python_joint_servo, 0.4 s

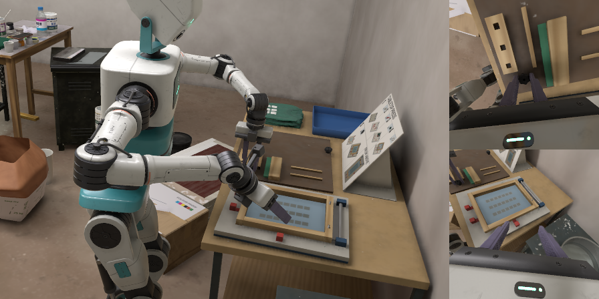R joints 88 98 -93 120 -74 43 -26, 451 -339 992, 54 45 -71, 64 -77 0, 80. L joints 75 42 -90 108 -103 85 144, 419 166 849, 0 0 -100, 97 -24 0, 30. Torso joints 378. Base. Camera 258 -1459 1719, 3 89 -45, 100 1 9
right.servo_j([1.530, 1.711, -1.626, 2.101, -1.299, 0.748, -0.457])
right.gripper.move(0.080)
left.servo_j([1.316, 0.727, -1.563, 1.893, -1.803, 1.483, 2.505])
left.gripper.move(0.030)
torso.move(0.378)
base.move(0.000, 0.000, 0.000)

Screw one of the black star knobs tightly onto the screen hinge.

left.servo_j([1.334, 0.732, -1.548, 1.906, -1.782, 1.505, 2.509])
left.gripper.move(0.001)
